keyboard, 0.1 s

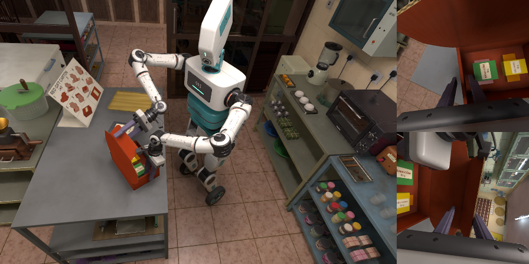R -314 838 740, -72 32 -61, -25 -95 -21, 50. L -168 1016 651, -20 97 -17, -64 0 77, 36. Base. Camera 1073, 7 71 70, 100 -9 0

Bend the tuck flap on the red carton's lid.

R> a3 r4 s3 i4 l4 x1 L> d2 r13 w2
